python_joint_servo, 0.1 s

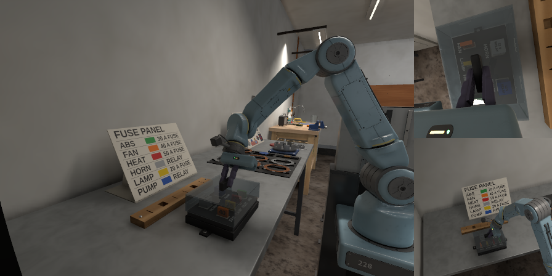R joints 74 24 3 114 41 50 56, 321 -422 101, 61 0 -79, -2 -100 -1, 13. Torso joints 457. Base. Camera 842 -182 323, -85 -49 -16, -50 86 2
arm.servo_j([1.286, 0.411, 0.055, 1.987, 0.723, 0.878, 0.969])
arm.gripper.move(0.013)
torso.move(0.457)
base.move(0.000, 0.000, 0.000)

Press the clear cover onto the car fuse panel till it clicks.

arm.servo_j([1.290, 0.417, 0.057, 1.993, 0.736, 0.870, 0.956])
arm.gripper.move(0.000)
